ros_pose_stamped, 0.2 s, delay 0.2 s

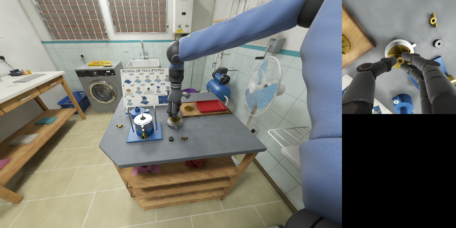R 711 -164 85, 0 0 -100, -77 64 0, 9, tips 0 -17 176, 15 15 178, -15 14 178. Base. Head -12 36. Camera 142 -22 507, 80 -16 -58, -20 -98 0
pose: {position: {x: 0.7105, y: -0.1635, z: 0.0847}, orientation: {x: -0.427, y: 0.904, z: 0.002, w: 0.001}}
gripper: {position: 0.0088}
thumb: {thumb_x: 0.0000, thumb_y: -0.0167, thumb_z: 0.1760}
index: {index_x: 0.0152, index_y: 0.0149, index_z: 0.1776}
middle: {middle_x: -0.0152, middle_y: 0.0143, middle_z: 0.1780}
base: {forward: 0.0000, left: 0.0000, turn_left: 0.000}
head: {pan: -0.201, tilt: 0.620}

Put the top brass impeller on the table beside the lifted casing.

pose: {position: {x: 0.7120, y: -0.1644, z: 0.0627}, orientation: {x: -0.427, y: 0.904, z: 0.000, w: 0.004}}
gripper: {position: 0.0000}
thumb: {thumb_x: 0.0000, thumb_y: -0.0082, thumb_z: 0.1728}
index: {index_x: 0.0152, index_y: 0.0090, index_z: 0.1756}
middle: {middle_x: -0.0152, middle_y: 0.0073, middle_z: 0.1756}
head: {pan: -0.199, tilt: 0.620}
